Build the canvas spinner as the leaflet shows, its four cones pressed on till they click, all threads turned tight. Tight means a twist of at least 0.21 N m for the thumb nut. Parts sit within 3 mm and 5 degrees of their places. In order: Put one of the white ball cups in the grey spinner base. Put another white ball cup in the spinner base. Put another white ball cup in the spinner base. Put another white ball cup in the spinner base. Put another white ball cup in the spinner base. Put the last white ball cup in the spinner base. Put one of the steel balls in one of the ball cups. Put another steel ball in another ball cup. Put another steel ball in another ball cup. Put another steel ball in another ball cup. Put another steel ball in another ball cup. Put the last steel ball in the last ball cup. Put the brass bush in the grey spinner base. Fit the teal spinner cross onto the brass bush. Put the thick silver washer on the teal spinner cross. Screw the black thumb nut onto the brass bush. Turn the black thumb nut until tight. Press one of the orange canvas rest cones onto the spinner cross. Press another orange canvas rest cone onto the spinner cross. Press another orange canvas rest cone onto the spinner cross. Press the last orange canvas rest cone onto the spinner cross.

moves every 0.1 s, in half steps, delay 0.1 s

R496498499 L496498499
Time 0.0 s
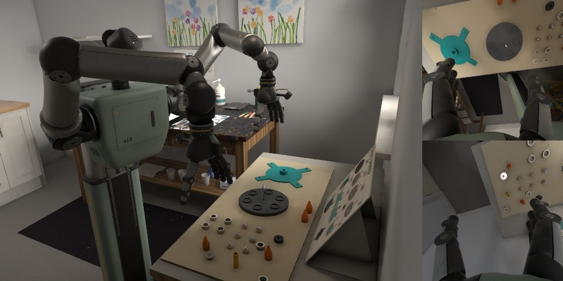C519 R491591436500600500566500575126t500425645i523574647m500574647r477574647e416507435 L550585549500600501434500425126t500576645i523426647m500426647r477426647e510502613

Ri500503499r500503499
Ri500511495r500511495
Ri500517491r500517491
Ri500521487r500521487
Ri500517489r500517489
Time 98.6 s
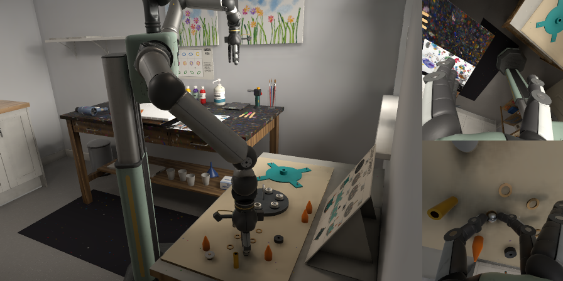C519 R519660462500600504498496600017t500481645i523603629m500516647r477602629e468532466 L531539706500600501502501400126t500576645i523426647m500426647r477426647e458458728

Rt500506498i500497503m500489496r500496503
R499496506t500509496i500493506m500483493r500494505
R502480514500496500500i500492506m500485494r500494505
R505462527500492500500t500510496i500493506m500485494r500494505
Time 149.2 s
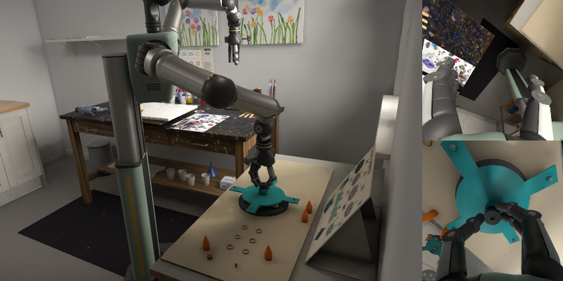C519 R545641535500600500451500587027t500477645i523514645m500521647r477587641e503538487 L531539706500600501502501400126t500576645i523426647m500426647r477426647e458458728

R497502506498608498500
R499502506500608500500
R499502506500610500500t500507498i500501500
R499502506500610500500m500493498e489510494
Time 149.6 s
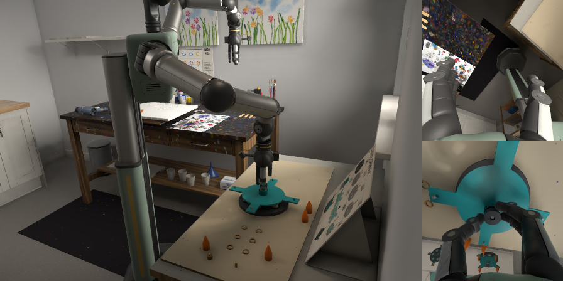C519 R545641535500600500531500595027t500477645i523513645m500521647r477587641e502541486 L531539706500600501502501400126t500576645i523426647m500426647r477426647e458458728

R499502506500608498500t500506498
R499502506500610498500
R499502506500608500500t500507498
R499502506500608500500e491508494
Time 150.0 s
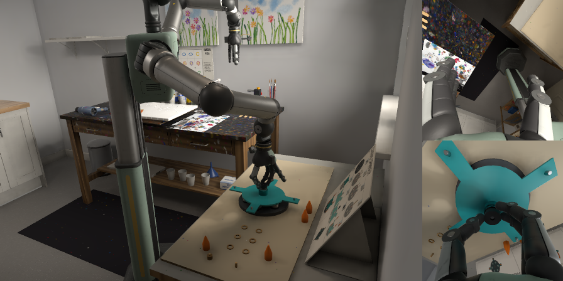C519 R545642535500600500591500540027t500477645i523514645m500521647r477587641e500544486 L531539706500600501502501400126t500576645i523426647m500426647r477426647e458458728

R499502506498604498500t500506498m500494498
R499502506498586498500t500502500m500498500r500501500
R499500506500562500500t500499500m500501500
R499500506500526500500i500501500
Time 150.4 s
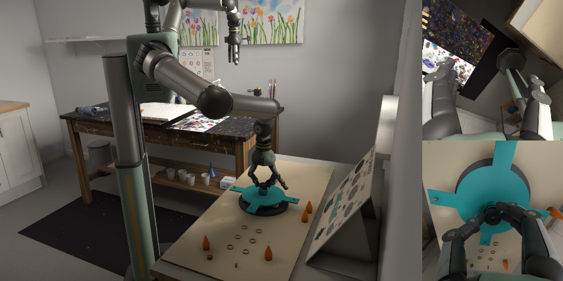C519 R545642535500600499596500472028t500477645i523514645m500522647r477587641e500546486 L531539706500600501502501400126t500576645i523426647m500426647r477426647e458458728

R499502504500490500500t500499500i500502500
R499500504500444500500t500499500m500501500r500499501
R499500504502408500500t500496500i500504500m500503500r500500501
R497500504502394500500t500494500i500508501m500505500r500505497e499482492
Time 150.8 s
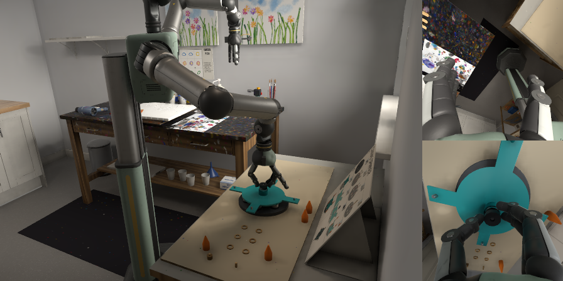C519 R545642535500600500600500493031t500475645i523516645m500523647r477588641e500546487 L531539706500600501502501400126t500576645i523426647m500426647r477426647e458458728

R498500502500392500500t500494500i500509502m500503500r500507495
R500500502500392500500t500497500i500508502r500512491
R497500504500392500500t500501500i500505501r500509493
R497500504500390500500t500501500i500503500r500505496
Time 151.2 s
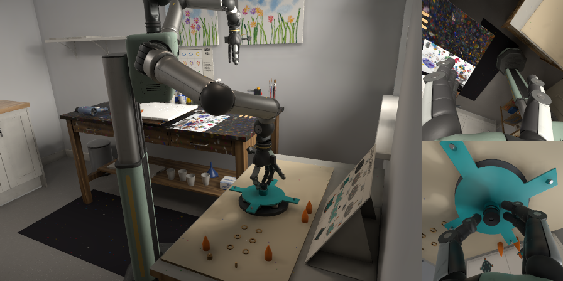C519 R545642535500600500573500568039t500470645i523525647m500527647r477595636e501543486 L531539706500600501502501400126t500576645i523426647m500426647r477426647e458458728

R495500503500390502500r500505496e499484494
R498500502500392502500r500505496
R498500502500390500500
R498500502502390500500
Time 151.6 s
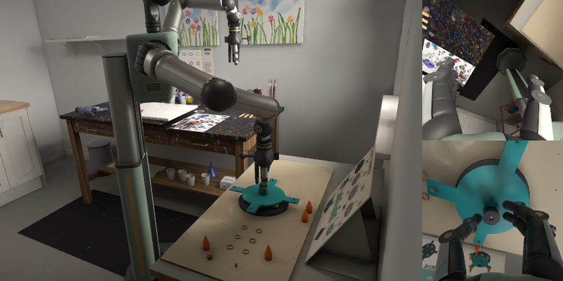C519 R545642535500600499498501600038t500471645i523527646m500527647r477601630e502540487 L531539706500600501502501400126t500576645i523426647m500426647r477426647e458458728

R498500502502390500500e499482494
R496500501500394500500
R497500504500394500500
R497500504500392502500
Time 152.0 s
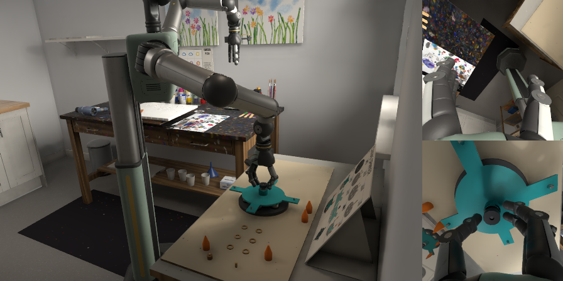C519 R545642535500600500425500566038t500471645i523527646m500527647r477601630e503537487 L531539706500600501502501400126t500576645i523426647m500426647r477426647e458458728

R498500502500390500500
R498500502500392500500e499482494
R498500500500390500500
R500500502500390500500
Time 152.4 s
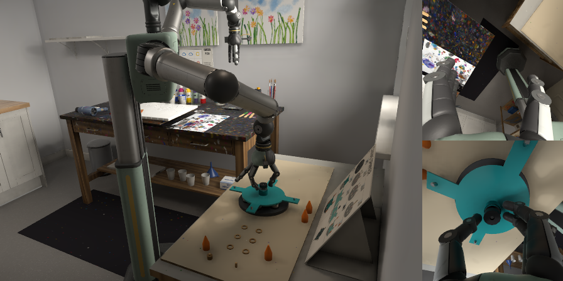C519 R545642535500600500401500489038t500471645i523527646m500527647r477601630e505534487 L531539706499600501502501400126t500576645i523426647m500426647r477426647e458458728

R498500502500390502500
R498500502500390502500
R498500502502392500500e499484496
R500500502502392500500
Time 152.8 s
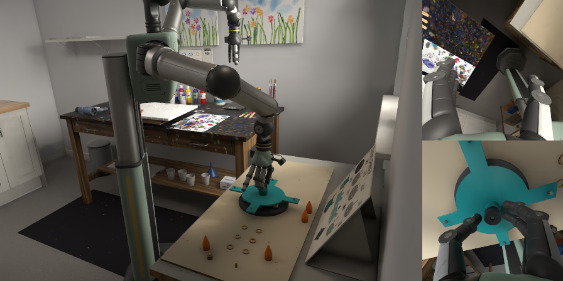C519 R545642535500600500442500419038t500471645i523527646m500527647r477601630e506531488 L531539706500600501502501400126t500576645i523426647m500426647r477426647e458458728

R500500502500392500500
R498500502500392500500
R497500504500394500500t500502500i500499500m500498500e504478501
R499500504500414500500t500505500i500495500m500494500
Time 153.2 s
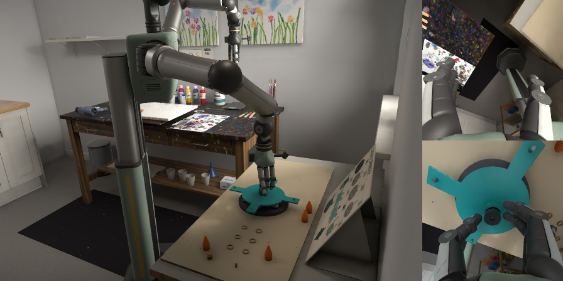C519 R545642535500600500520500402038t500471645i523527646m500527647r477601630e508528489 L531539706500600501502501400126t500576645i523426647m500426647r477426647e458458728

R500500502500438500500t500505500
R498500502500468500500t500505500i500495500m500494500
R498500502500490500500t500502500i500499500m500499500
Rt500505498i500497499m500495498r500500499
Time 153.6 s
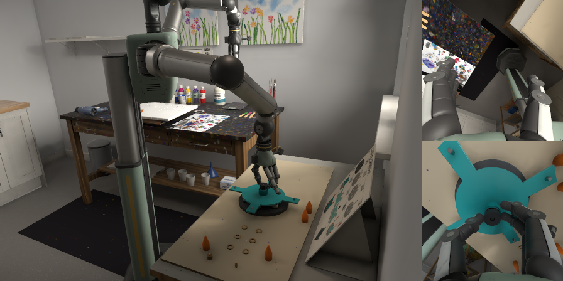C519 R545642535500600500556500417029t500475645i523522646m500522647r477601630e509525490 L531539706500600501502501400126t500576645i523426647m500426647r477426647e458458728

Rt500511496i500493498m500491497r500497502
R497500504500502500500t500515495i500490497m500488496r500494505
R498500502500508500500r500494505
R498500502500522500500t500514496i500494499m500486496r500495503
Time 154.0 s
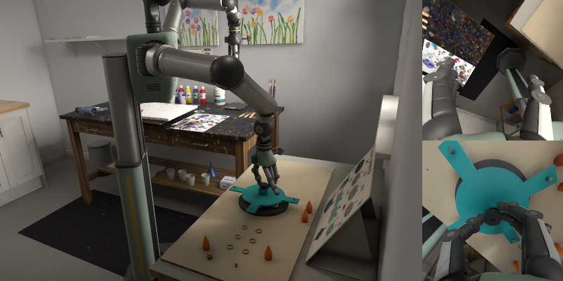C519 R545642535500600500555500417026t500477644i523515644m500521647r477595636e510525490 L531539706500600501502501400126t500576645i523426647m500426647r477426647e458458728

R498500502500556500500r500496503
R498500502498592500500t500512496i500499500m500486496
R498500502498608500500t500510497i500501501m500488497r500495503
R496500501500610500500t500508498i500503501m500490497r500498501
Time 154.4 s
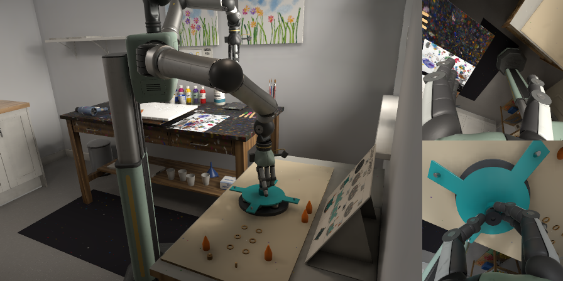C519 R545642535500600500508500400026t500478644i523511644m500522647r477590639e509527489 L531539706500600501502501400126t500576645i523426647m500426647r477426647e458458728

R496500501500608498500t500506498i500504501m500491497
R496500501498608500500t500505499i500504501m500492498r500498501e488512490
R495500503500608500500t500505499i500504501r500496502
R495502505500610500500m500492498
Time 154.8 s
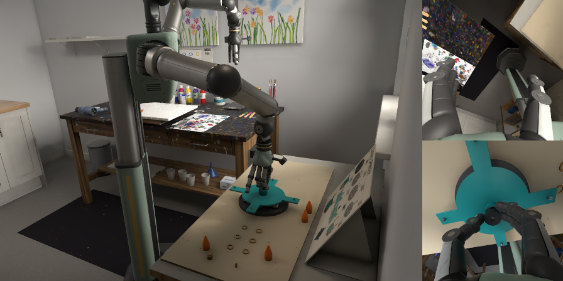C519 R545642535500600500431500427027t500477645i523515645m500522647r477587641e507531488 L531539706500600501502501400126t500576645i523426647m500426647r477426647e458458728

R495500505498608500500i500501500r500496502
R497500506498610500500t500506498r500496502
R497502508500608498500e487514492
R497502508500608498500r500497501e489508492
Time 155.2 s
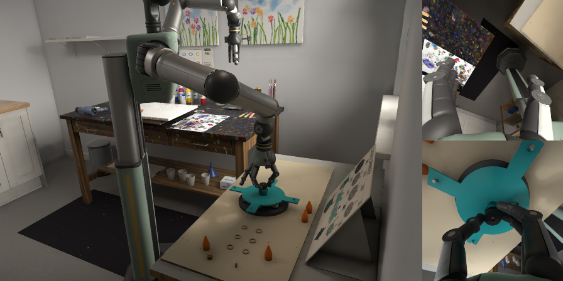C519 R545642535500600500400500502027t500477645i523516645m500522647r477582643e505534487 L531539706500600501502501400126t500576645i523426647m500426647r477426647e458458728

R497500508500608500500r500497501
R499500508500608500500t500507498m500491498r500497501
R499502508500610498500t500508498i500499500
R499500506498608498500t500509497m500491497
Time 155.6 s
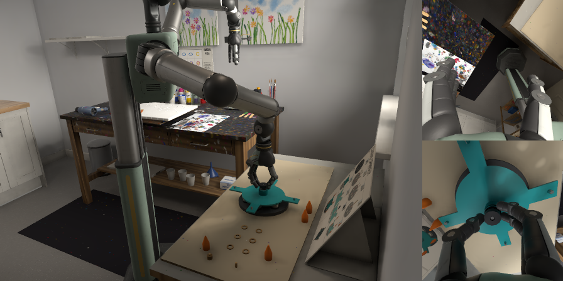C519 R545642535500600500434500575027t500476645i523516645m500521647r477579645e504537487 L531539706500600501502501400126t500576645i523426647m500426647r477426647e458458728

R499500506500608500500
R501502506500610500500e491508494
R501500506500610500500
R501500506498610498500
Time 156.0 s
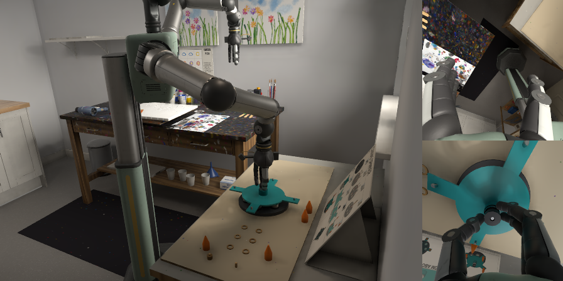C519 R545642535499600500511500599026t500477645i523515645m500521647r477578645e502540486 L531539706500600501502501400126t500576645i523426647m500426647r477426647e458458728

R501500506498608498500
R501500506500610498500
R501500504500610498500
R499500504500610500500m500492498e491506494
